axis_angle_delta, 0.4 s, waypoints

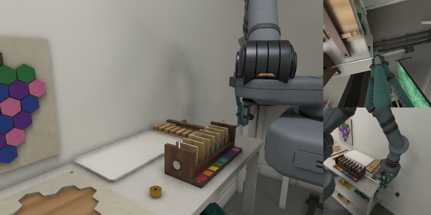R 341 -269 46, 0 0 -100, 51 -86 0, 14. Base. Camera 53 609 308, 61 -76 -23, -78 -63 0

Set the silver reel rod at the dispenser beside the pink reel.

position: 0.0 1.4 0.0; gripper: 0.8
